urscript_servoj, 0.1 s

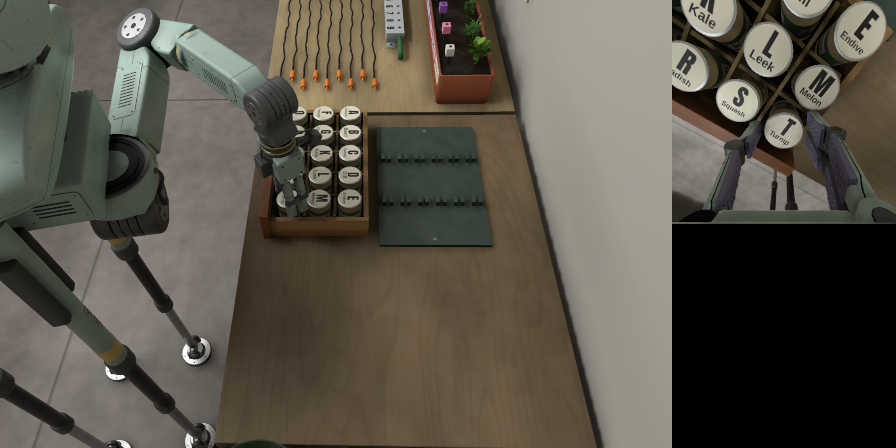R joints -87 100 68 142 67 94 -81, 497 61 86, 1 0 -100, 38 -93 1, 57. Torso joints 562. Base. Camera 491 -619 930, 8 57 -82, 98 -19 -3
servoj([-1.5106, 1.7488, 1.1894, 2.4778, 1.1671, 1.6477, -1.4080])
rq_move(135)
set_torso([0.562])
set_base([0.000, 0.000, 0.0000])

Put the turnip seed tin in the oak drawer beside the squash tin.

servoj([-1.4926, 1.8085, 1.0761, 2.3812, 1.0502, 1.7092, -1.3769])
rq_move(65)
